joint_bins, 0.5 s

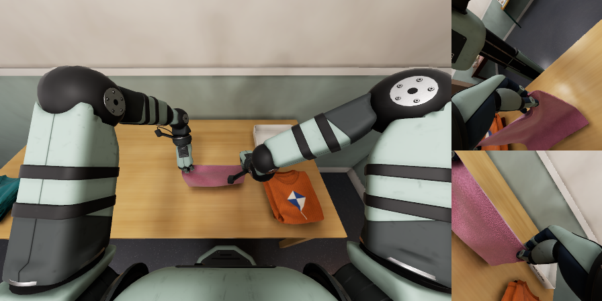R joints 128 13 49 130 53 30 11, 449 -71 219, 8 0 -100, 99 15 8, 0, tips 13 35 105, 14 46 106, 1 41 106, -10 38 102. L joints 130 -2 3 90 -20 -69 -150, 442 157 219, 9 0 -100, 98 17 9, 0, tips 17 -35 106, 17 -46 107, 6 -41 106, -10 -38 102. Torso joints 812. Base. Head 0 52. Camera 131 0 738, 61 0 -79, 0 -100 0

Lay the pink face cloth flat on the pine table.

120 127 126 132 125 123 132 0 128 128 128 128 128 128 128 128 128 128 128 128 116 129 128 133 127 126 129 0 128 128 128 128 128 128 128 128 128 128 128 128 128 128 128 128 128 128
